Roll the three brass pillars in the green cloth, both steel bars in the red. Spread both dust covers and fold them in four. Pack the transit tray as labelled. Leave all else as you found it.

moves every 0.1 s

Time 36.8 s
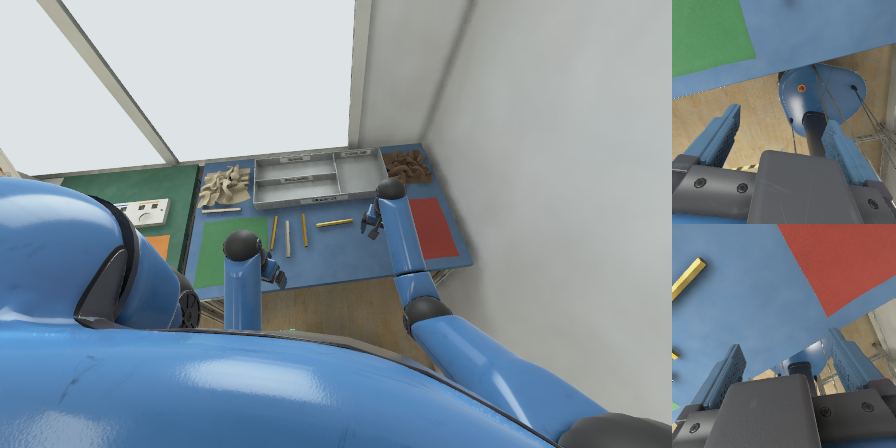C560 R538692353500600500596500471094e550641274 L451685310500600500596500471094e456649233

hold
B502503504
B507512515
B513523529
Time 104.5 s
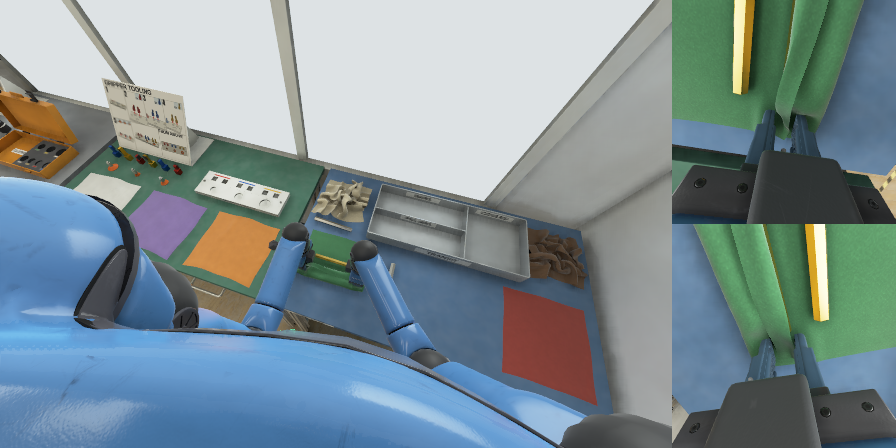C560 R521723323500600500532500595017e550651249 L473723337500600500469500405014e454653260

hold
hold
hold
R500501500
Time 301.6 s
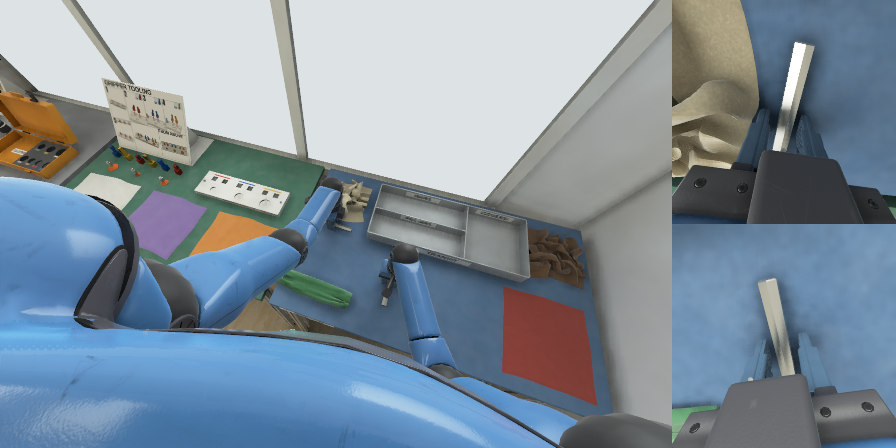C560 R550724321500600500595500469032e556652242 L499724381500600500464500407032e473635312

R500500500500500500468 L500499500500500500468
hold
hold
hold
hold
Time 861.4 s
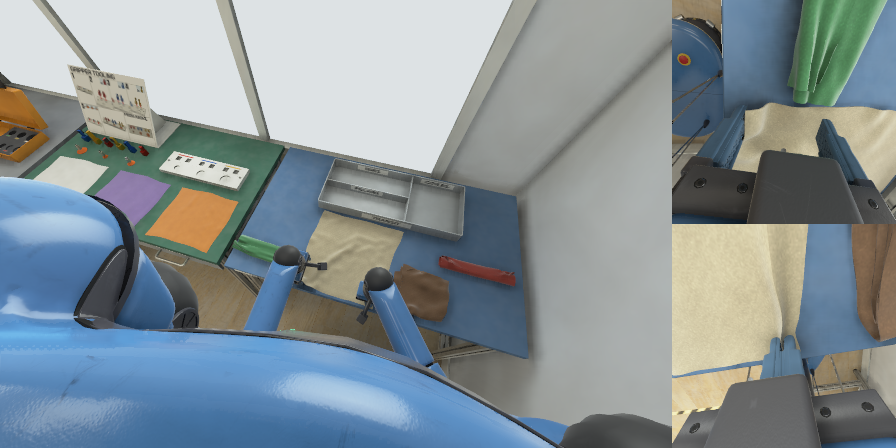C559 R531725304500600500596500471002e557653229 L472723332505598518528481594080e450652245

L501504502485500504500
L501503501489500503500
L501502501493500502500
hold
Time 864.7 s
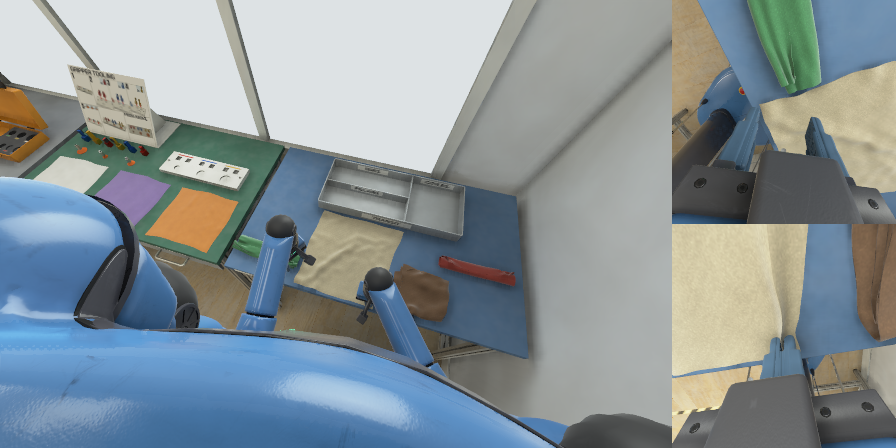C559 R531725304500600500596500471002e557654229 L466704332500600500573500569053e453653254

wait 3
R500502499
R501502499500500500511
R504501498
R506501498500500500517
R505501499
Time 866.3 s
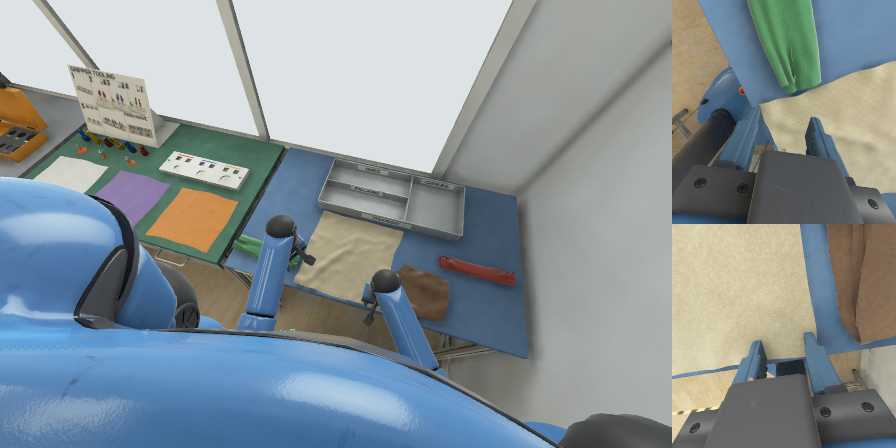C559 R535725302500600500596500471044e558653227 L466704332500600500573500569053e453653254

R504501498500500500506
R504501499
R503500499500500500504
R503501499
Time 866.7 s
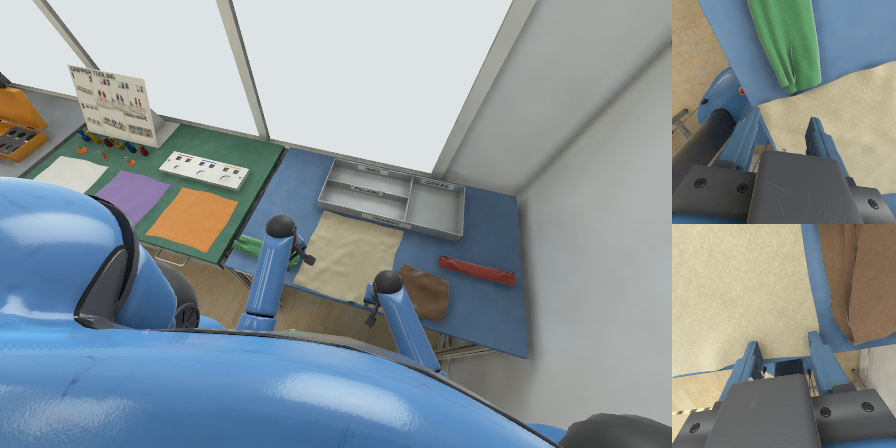C559 R536725301500600500596500471053e558653226 L466704332500600500573500569053e453653254

hold
hold
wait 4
R500498500
R500496500
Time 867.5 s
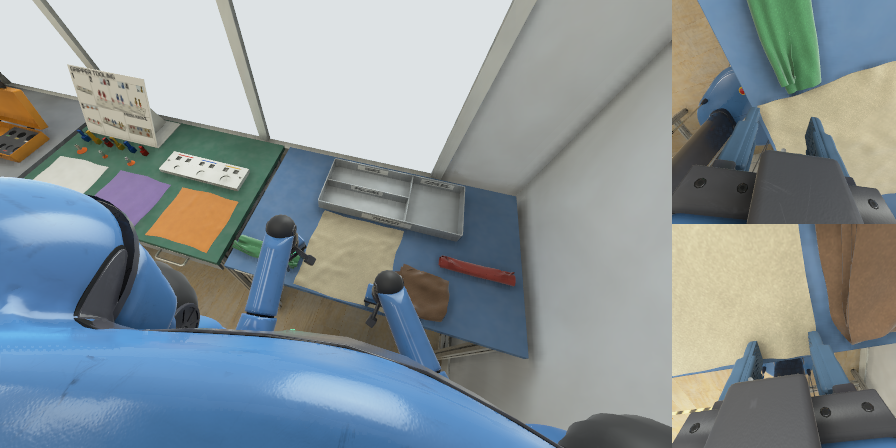C560 R537724301500600500596500471053e558653225 L466704332500600500573500569053e453653254

R500493500
R501490500499499500500
R504487500499497500500
R508484500500494500500
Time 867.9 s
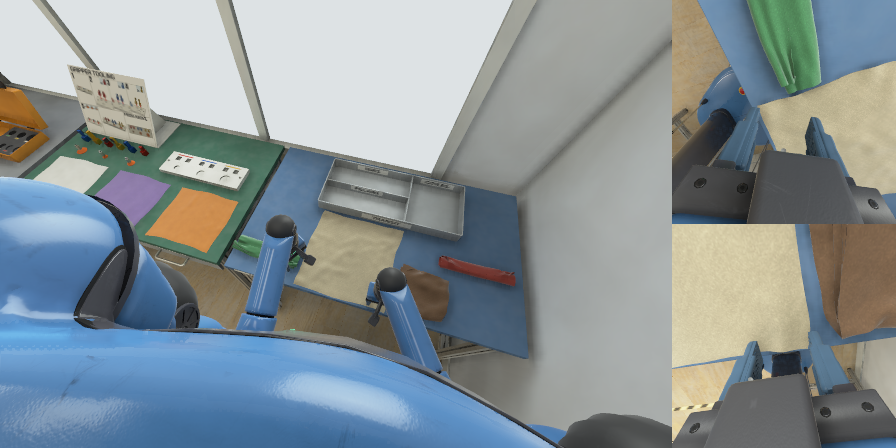C560 R538719301500600500597500474053e559653225 L466704332500600500573500569053e453653254

R512484499500490499500
R516484498500488499500
R520484498500486500500
R522484498500484500500
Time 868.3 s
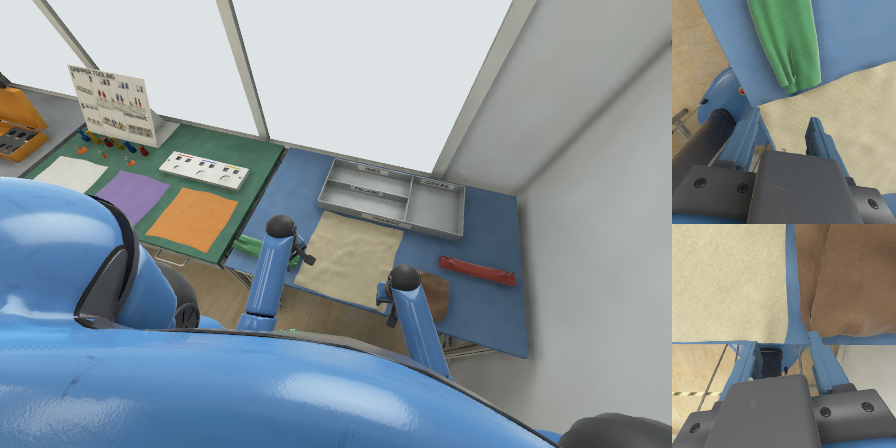C560 R546712301500600500600500494053e559653222 L466704332500600500573500569053e453653254

R522484498500484500500
R521485498500484500500
R519487498500486499500
R516489499500488499500
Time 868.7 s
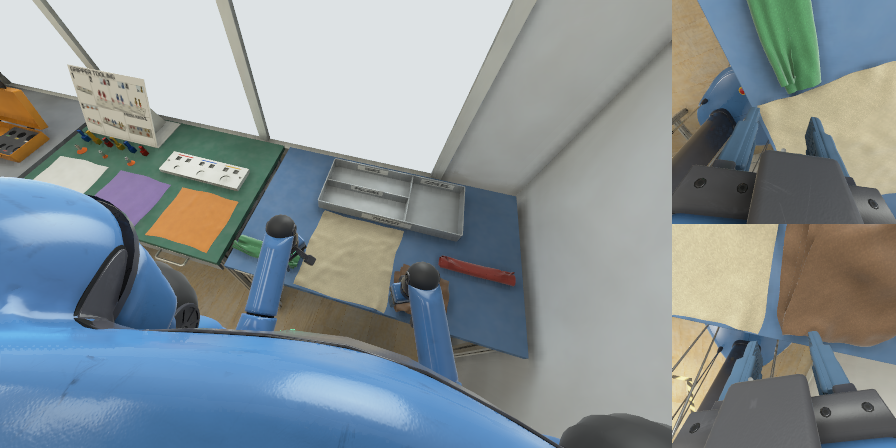C560 R554706300500600500599500516053e558653220 L466704332500600500573500569053e453653254

R511492499499492500500
R506495500499495500500
R503498500
hold
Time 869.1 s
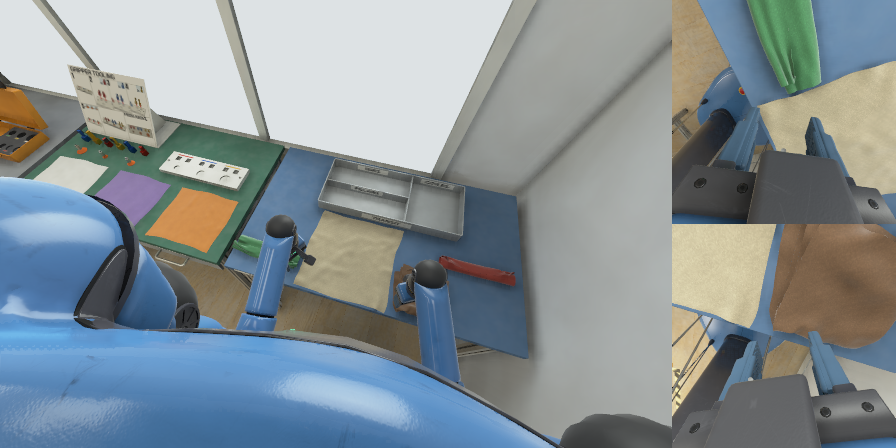C560 R557704300500600499597500523053e557653221 L466704332500600500573500569053e453653253

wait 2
R499500502501498500500 L501500502500499500500
R499501505501496500500 L502501504500498500500
R499503510500492500500 L504503508500496500500
R498505514499488500500 L506504511500494500500
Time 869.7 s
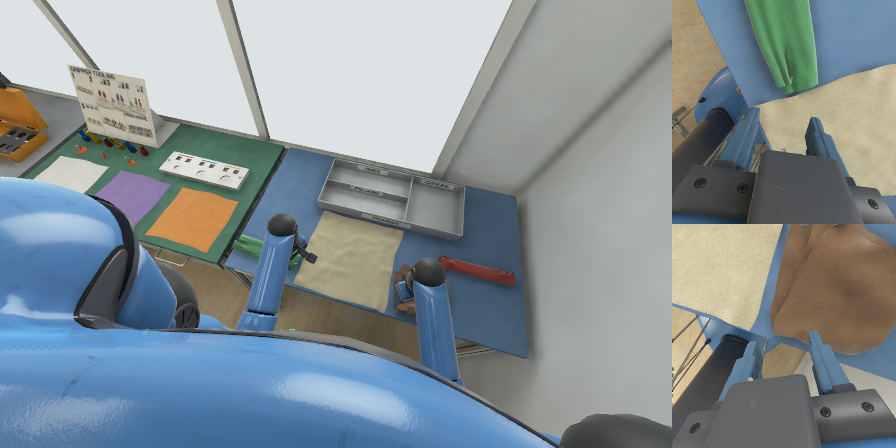C559 R557705302500600500596500530053e557653223 L467705334500600500570500571053e453653256

R497505518500486500500 L507506514500493500500
R497506520500484500500 L508507516500492500500
R497506521500483500500 L508506516500492500500
R497506521500483500500 L508506516500492500500
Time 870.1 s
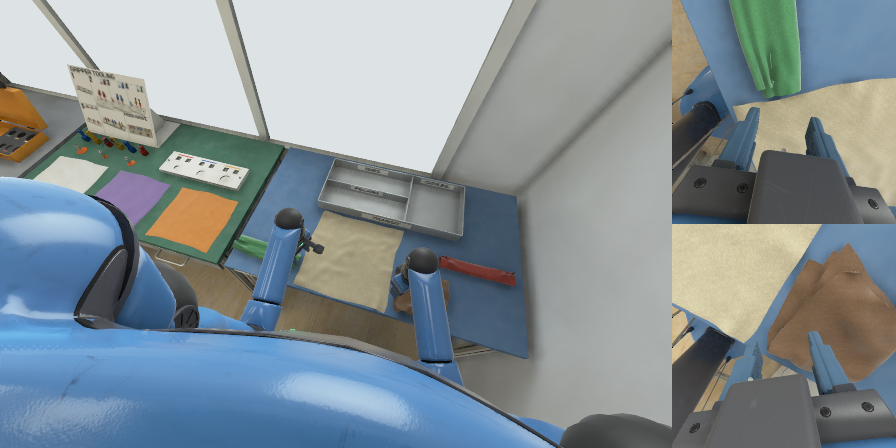C560 R555708310500600499586500551053e557653231 L471708341500600500562500579053e455653262

R497506521500483500500 L508506515500492500500
R497506521501482500500 L509506516500492500500
R497506521501482500500 L509506516500492500500
R498507521500483500500 L508506516500491500500
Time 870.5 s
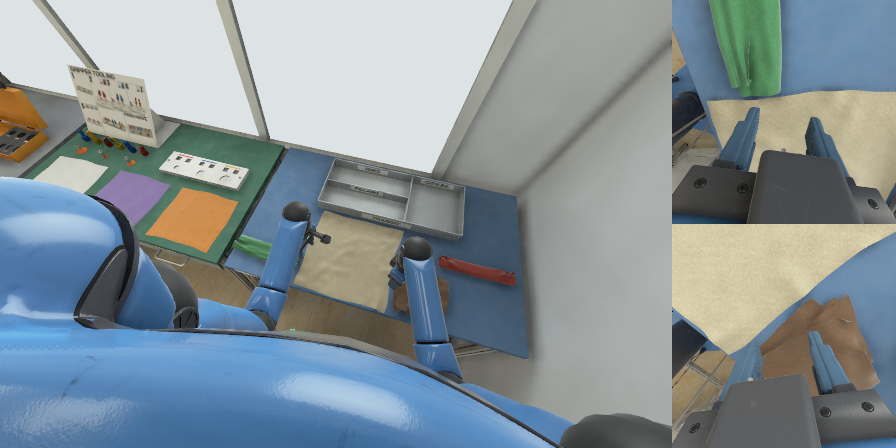C560 R554711320500600500569500573053e557653240 L475711348499600499551501586053e457653270

R498506521500483500500 L508506516500491500500
R497506521500483500500 L508506516501492500500
R497506520500484500500 L508506515501492500500
R497507519501484500500 L508507515500492499500
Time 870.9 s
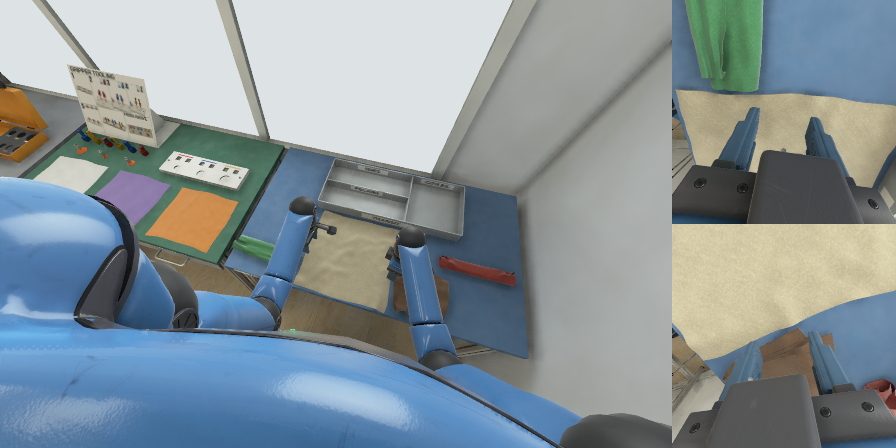C560 R553714329500600499548501588053e556651250 L478714355499600500540500592053e459652277

R497508516501486500500 L507508513500494499500
R498509514500490500500 L505510510500495500500
R498511510500494500500 L504512507
R499513505500497500500 L503512505501499500500
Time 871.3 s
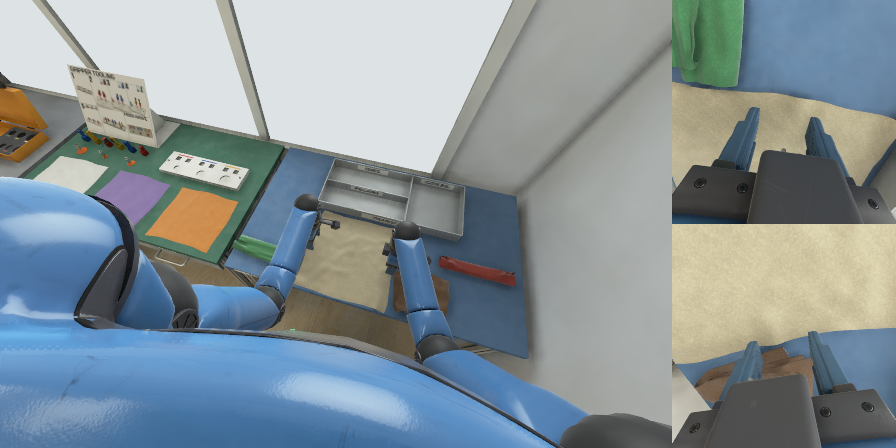C560 R552718335500600499533501594053e556649256 L481718360500600499533501595053e460650283

R499512503 L502512502
R500510502 L501510501
R500508500 L500507501
R500505500 L500504500
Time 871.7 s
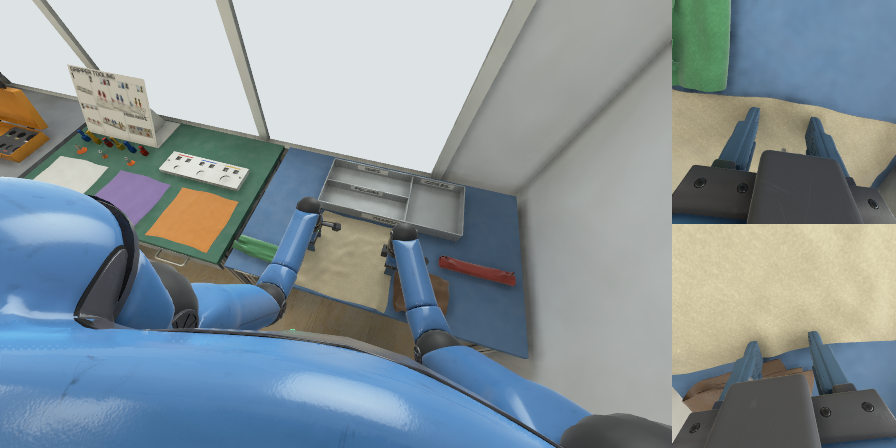C560 R552723336500600499532501595053e556649258 L481723360500600500532500595053e461650284

L500502500
hold
hold
R500500500
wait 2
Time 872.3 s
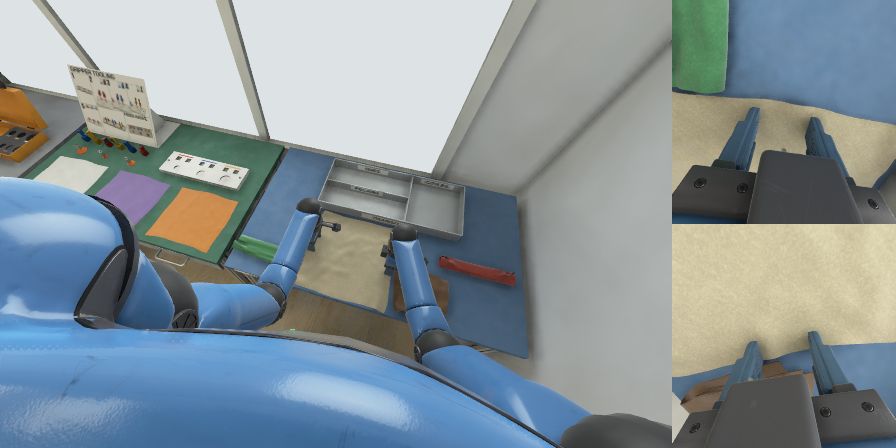C560 R552724336500600499532500595053e556648259 L481724360500600500532500595053e461650284

R499500500 L500500500
R499501500 L499501500
R498502501 L499502500
R497502501 L498502500
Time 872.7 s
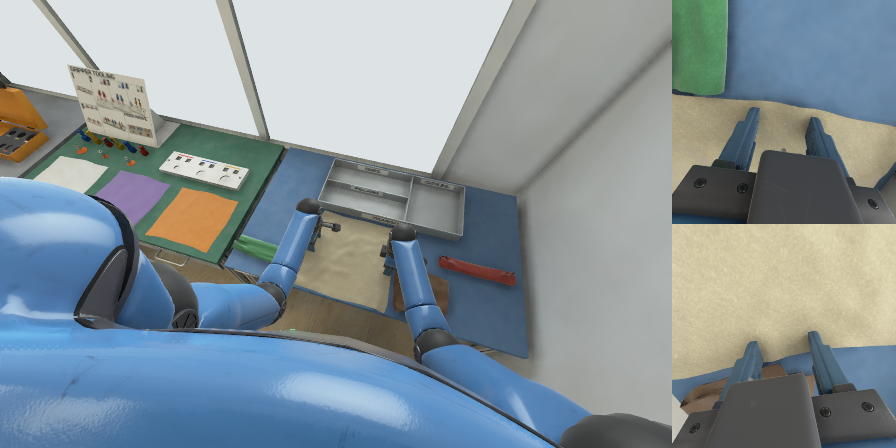C560 R551724337500600499532500595053e556648259 L481724360500600500532500595053e461650285

hold
R499501500 L499501500
hold
hold
hold
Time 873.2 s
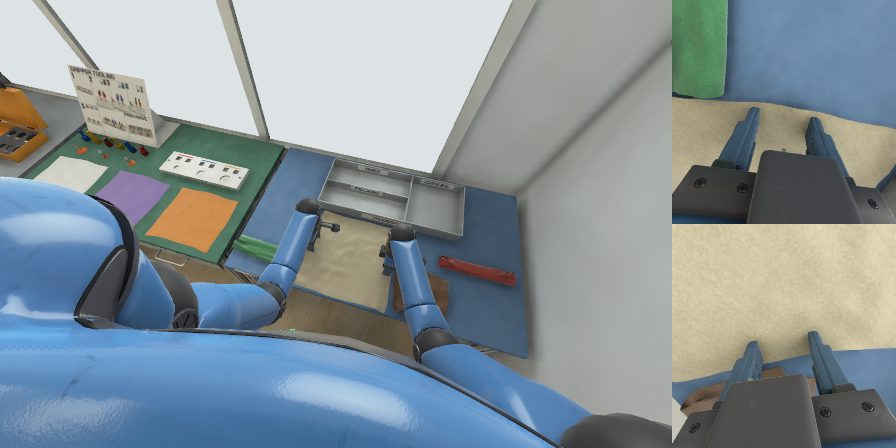C560 R550725337500600499532500595053e555648259 L480725361500600500532500595053e461650285

R500500500 L500501499
R500502500 L500502499
R500504500 L500503500
R500505499
hold
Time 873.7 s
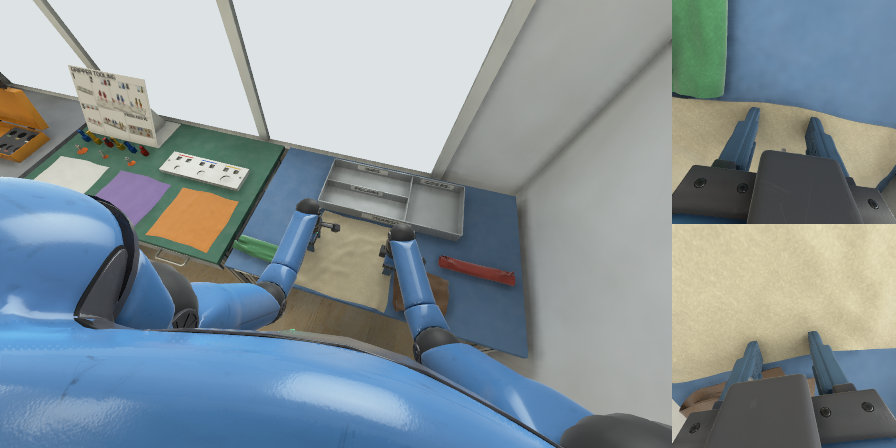C559 R551725338501600500532500595053e555648260 L480725361500600500532500595053e461650286

R500504500
hold
L500504499
R500504499500500500495 L500503499500500500496
hold
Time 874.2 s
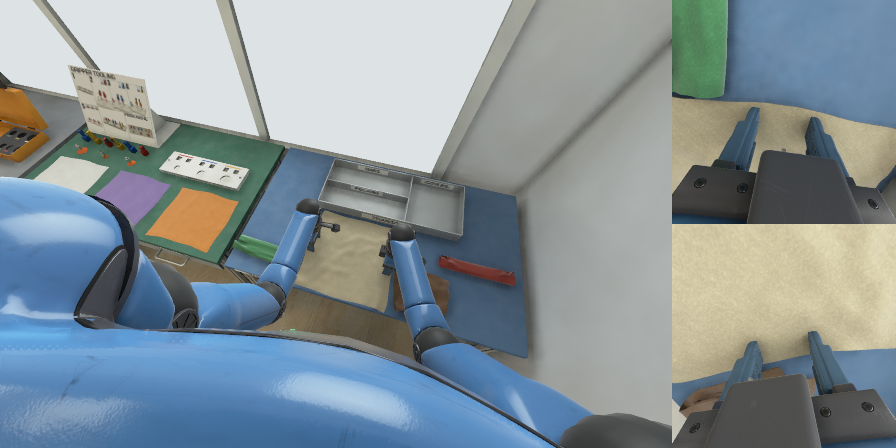C559 R551725338501600500532500595053e555648260 L480725361499600500532500595053e461650285

L500503500500500500496
hold
L500504500500500499497
R500505499 L500503500
